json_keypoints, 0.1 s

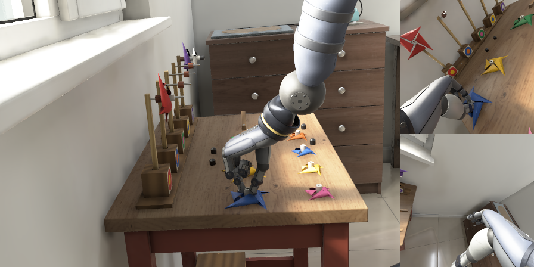R 545 -226 419, 0 0 -100, 100 0 0, 96, tips 15 -12 123, 21 106 124, 4 106 125, -13 107 122, -28 104 102. L 292 560 28, 6 1 -100, -99 -16 -6, 0, tips 15 -38 125, 16 -60 126, 6 -44 70, -9 -40 62, -21 -39 56. Base. Camera -214 1243 393, 64 -71 -29, -76 -65 -8
{"right": {"points": [544.7, -226.2, 538.9, 486.7, -226.1, 419.0, 602.7, -226.2, 418.9], "thumb": [14.9, -12.1, 123.1], "index": [21.1, 105.6, 124.2], "middle": [4.0, 106.3, 125.3], "ring": [-12.5, 106.7, 121.6], "little": [-28.2, 104.4, 102.2]}, "left": {"points": [284.9, 559.4, 148.1, 282.0, 558.8, 27.8, 301.7, 561.9, 28.9], "thumb": [15.4, -38.2, 124.6], "index": [15.5, -60.0, 125.6], "middle": [6.2, -44.3, 70.1], "ring": [-9.5, -40.0, 61.6], "little": [-21.0, -39.2, 55.7]}, "base": [0.0, 0.0, 0.000]}

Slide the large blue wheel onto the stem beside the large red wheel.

{"right": {"points": [544.9, -225.8, 539.0, 486.8, -225.8, 419.0, 602.8, -225.9, 418.9], "thumb": [14.9, -12.0, 123.1]}, "left": {"points": [284.4, 559.1, 147.9, 282.1, 559.0, 27.5, 301.9, 562.1, 28.8], "thumb": [16.2, -45.4, 122.6], "index": [17.3, -50.9, 123.0], "middle": [6.2, -44.3, 67.1], "ring": [-9.5, -40.5, 58.7], "little": [-20.9, -39.1, 54.4]}}
